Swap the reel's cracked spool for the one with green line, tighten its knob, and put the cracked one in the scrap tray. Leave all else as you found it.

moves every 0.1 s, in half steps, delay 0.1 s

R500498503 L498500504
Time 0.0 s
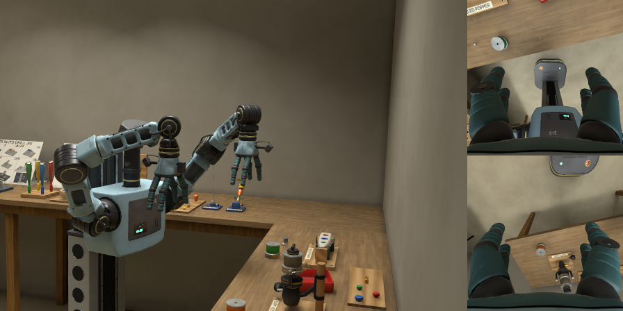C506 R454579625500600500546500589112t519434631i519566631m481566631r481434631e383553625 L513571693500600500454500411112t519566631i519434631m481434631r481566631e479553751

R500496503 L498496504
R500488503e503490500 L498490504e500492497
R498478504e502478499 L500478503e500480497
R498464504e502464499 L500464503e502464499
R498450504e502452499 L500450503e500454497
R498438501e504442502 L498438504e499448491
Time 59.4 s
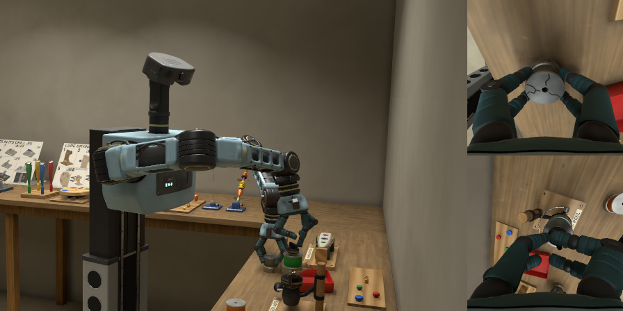C506 R547601605522596485402521494000t501500633i519513606m481512606r481487605e476534565 L537641695500600501593500462034t519525630i519475631m481475631r481525631e514553760

R445500488 L528428460500494500500
R444500511t500502499 L553430430500490500500t500490497i500516495m500516495r500484495e563482450
R460500533 L579444401500486500500t500488497i500519494m500519494r500481494e593476416
R482500547 L593460389500484500500t500487496i500522493m500521493r500479493e602474395
R510500552t499504498 L595474385499482498500t500486496i500523492m500523492r500478492e592480385
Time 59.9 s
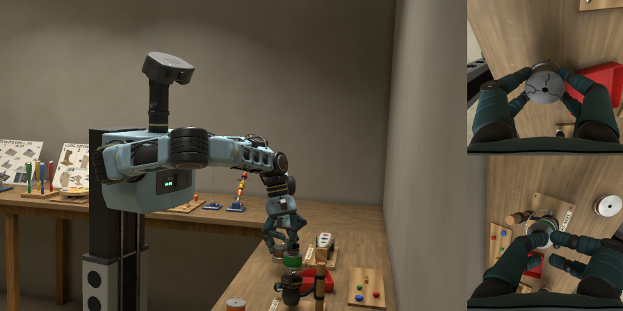C506 R539601606522596485402521494000t502500633i519513606m481512606r481487605e473532562 L548629682500600501595501469034t519525630i519475631m481475631r481525631e524550750

R531498544 L588480393499482498500e577484391
R548498522 L576486406499482498500e562490397
R550498494 L563488420499482498500
R539500465t499496501 L549492438499484498500
R517500448t499495502 L535494453499488498500
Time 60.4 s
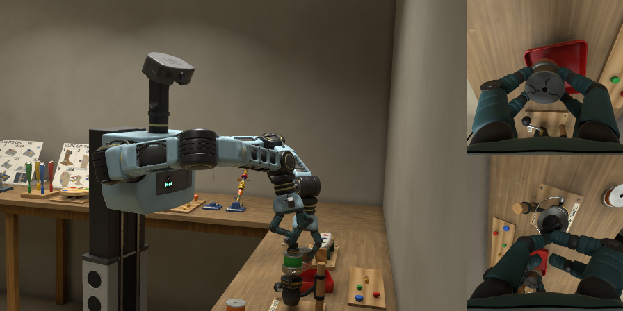C506 R547601610521597485402521494000t501505630i519513606m481512606r481487605e478534568 L563626665499600501598501481034t519525630i519475631m481475631r481525631e536548732

R489500444t499494502 L519494472499492498500
R465500454t499495502
R445500475t499497500
R442498502
R453500531
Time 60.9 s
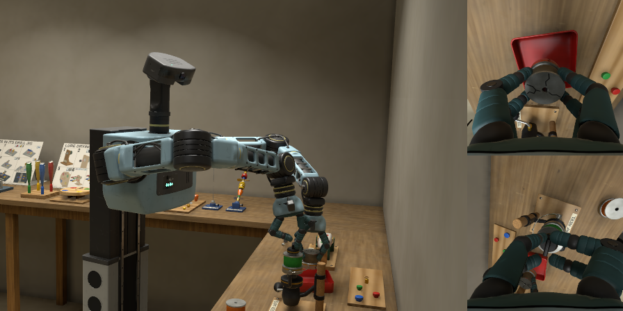C506 R542601603522596485403522494003t501494634i519513606m481512606r481487605e473533561 L566626661500600500599500484034t519525630i519475631m481475631r481525631e538548729

R475500547
R500500554t499506498
R523498550t498506498
R545498532t498502499
R552498504
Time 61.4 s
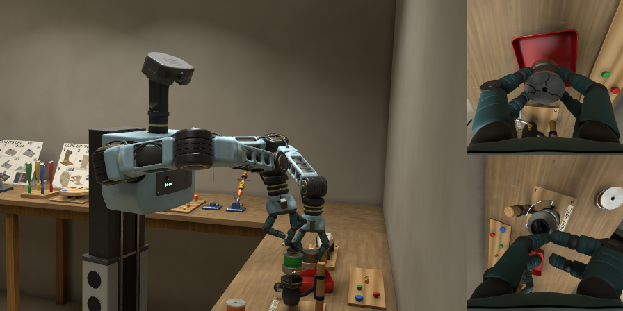C506 R542601611522597485402521494000t501504631i519513606m481512606r481487605e476533566 L565626661500600500599500484034t519525630i519475631m481475631r481525631e538548729

R545500473
R524502451
R497502441t499496501
R471500449t499495501
R451500469
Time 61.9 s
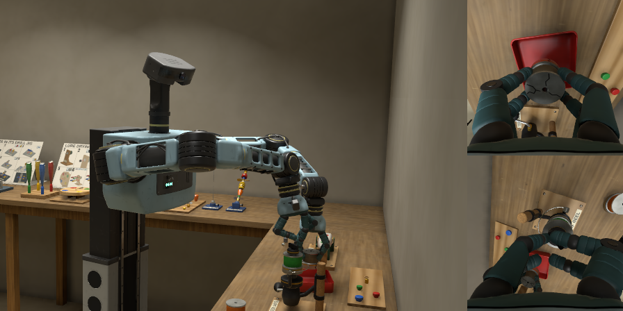C506 R547601604522597486402521494000t501499633i519513606m481512606r481487605e476535564 L566626661500600500599500484034t519525630i519475631m481475631r481525631e538548729

R443498496
R449498524
R465500544t499502499
R492500555
R517500552t498503498
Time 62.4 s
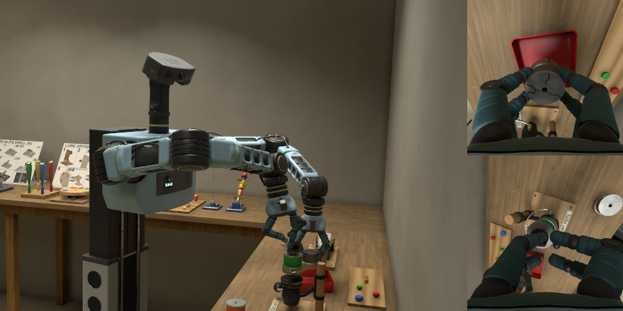C506 R539602607522596485402521494000t502499633i519513606m481512606r481487605e474533562 L565626660500600500599500484034t519525630i519475631m481475631r481525631e538548729

R540498535t498502499
R551498510
R549500480 L500500500
R533500457
R505500445
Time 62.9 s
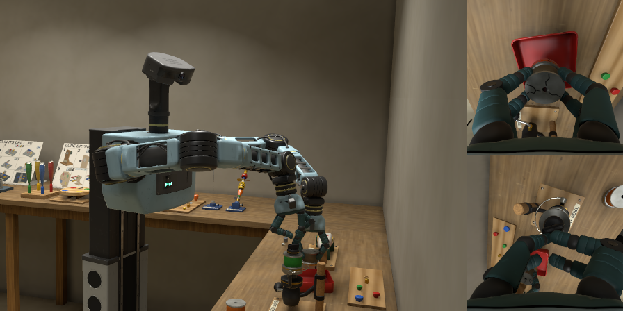C506 R547601609521597485402520494000t501504631i519513606m481512606r481487605e478535568 L566626661500600500599500484034t519525630i519475631m481475631r481525631e538548729

R479500446t499496501e476492463
R456500465t499497500
R450500484 Li501523492m501522492r501478492
R459500497 Li501523492m501522492r501478492
Li501523492m501522492r501478492
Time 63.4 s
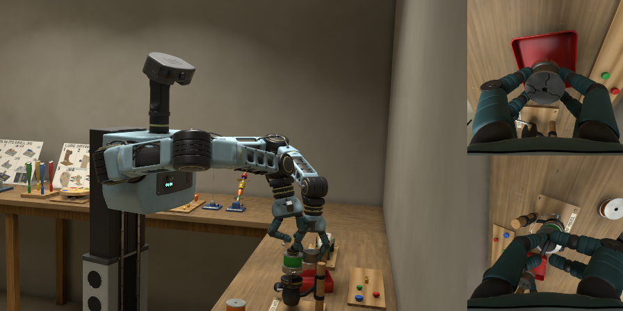C506 R542602603522596485403522494002t501495634i519513606m481512606r481487605e473533561 L566626661500600500599500484034t519525630i519475631m481475631r481525631e538548729

Li501523492m501522492r501478492
Rt499504498 Li501523492m501522492r501478492
R496498501t499504498 Li501523492m501522492r501478492
Rt499505498 Li501523492m501522492r501478492
Rt499505498 Li502523492m502522492r502478492
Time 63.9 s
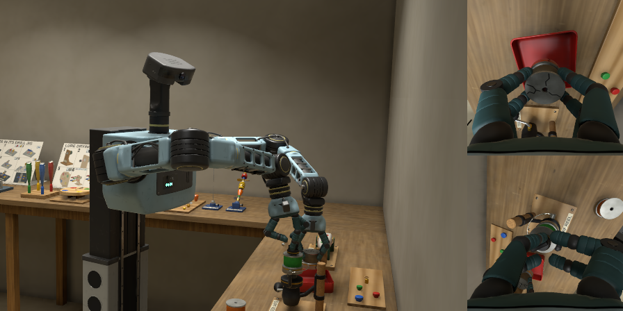C506 R541602603522596485402521494000t501497633i519513606m481512606r481487605e473533561 L566626661500600500599500484034t519525630i519475631m481475631r481525631e538548729

R490498510t499505498 Li502523492m502522492r502478492
R479498525t499506498 Li502523492m502522492r502478492
R482498540t499506498 Li502523492m502522492r502478492
R496498552 Li502523492m502522492r502478492
R519498548t499503498 Lt499487496i502523492m502522492r502478492
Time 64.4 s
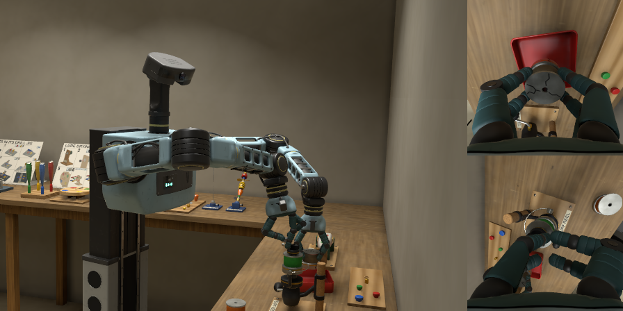C506 R539602607522596485402521494000t501504631i519513606m481512606r481487605e474533563 L565626661500600500599500484034t519525630i519475631m481475631r481525631e538548729

R542498534t499503498 Li502523492m502522492r502478492
R551500506t499498500 Li502523492m502522492r502478492
R548500478t499496501 Li502523492m502522492r502478492
R527500456t499493502 Li502523492m502522492r502478492
R505500442t499492503 Li502523492m502522492r502478492
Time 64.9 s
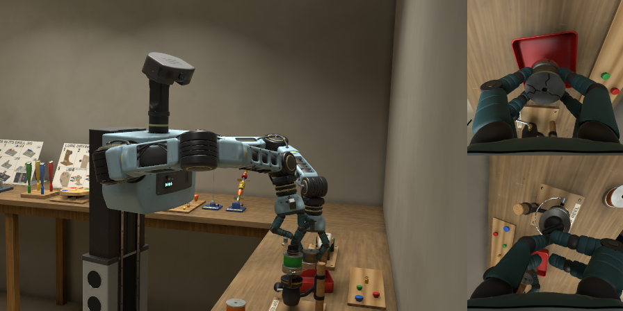C506 R547602609521597485402520494000t501507629i519513606m481512606r481487605e478535568 L565626661500600500599500484034t518525630i519475631m481475631r481525631e538548729

R478500445t499495502 Li502523492m502522492r502478492
R455502461t499496501 Li502523492m502522492r502478492
R443500486 Li502523492m502522492r502478492
R443500516 Li502523492m502522492r502478492
R460498541 Li502523492m502522492r502478492
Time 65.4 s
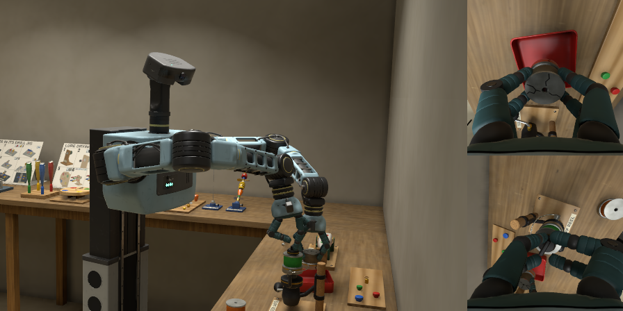C506 R541602603522596485403522494002t501496634i519513606m481512606r481487605e473534561 L566626661500600500599500484034t518525630i519475631m481475631r481525631e538548729

R485500555t499503499 Li502523492m502522492r502478492
R513498552 Li502523492m502522492r502478492
R537498542t498503499 Li502523492m502522492r502478492
R548498515 Li502523492m502522492r502478492
R547500486 Li502523492m502522492r502478492
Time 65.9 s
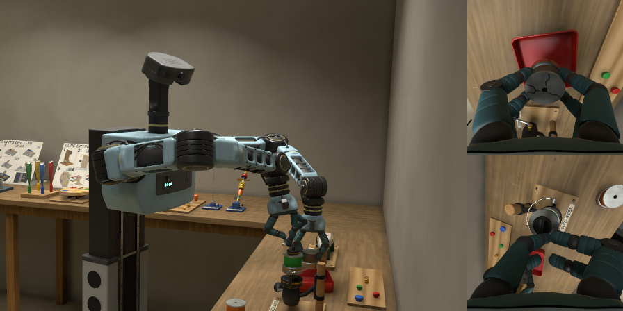C506 R543602611521597485402521494000t501504631i519513606m481512606r481487605e477534567 L565626661500600500599500484034t518525630i519475631m481475631r481525631e538548729

R535500473t499499500 Li502523492m502522492r502478492
R519500474t499497500 Li502523492m502522492r502478492
R505488487 Li502523492m502522492r502478492
R498468497t499497500 Li502523492m502522492r502478492
R491460501501488502500t499495501 Li502523492m502522492r502478492
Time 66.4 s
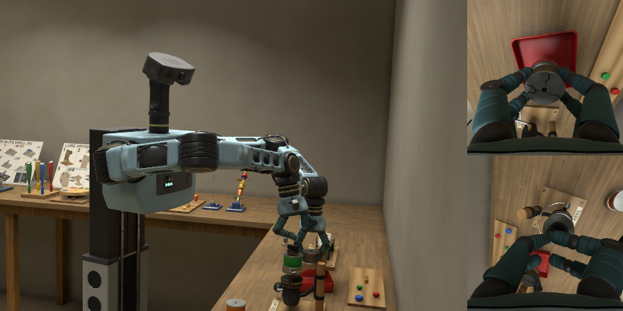C506 R548600608521597485402521494000t501502631i519513606m481512606r481487605e478535568 L566626661500600500599500484034t518525630i519475631m481475631r481525631e538548729

R487466499502470506500t499496501 Li502523492m502522492r502478492
R485478496505450511500t500498501 Li502523492m502522492r502478492
R486486490506434515500 Li502523492m502522492r502478492
R487490489506420518500t500501500 Li502523492m502522492r502478492
R487492489505412521500 Li502523492m502522492r502478493
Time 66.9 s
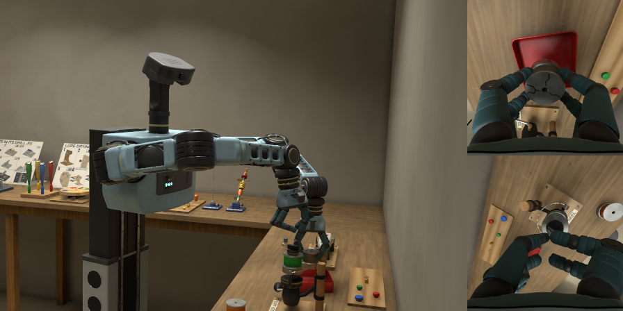C506 R546596608517598494408514464000t501500633i519513606m481512606r481487605e476535564 L566626661500600500599500484034t518525630i519475631m481475631r481525631e538548729

R487494492503408522500 Li502523492m502522492r502478493
R488494494499408523500 Li502523492m502522492r502478492
R491494494497416520500 Li502523492m502522492r502478492
R492496496496426518500 Li502523492m502522492r502478492
R492498496497444512500 Li502523492m502522492r502478492
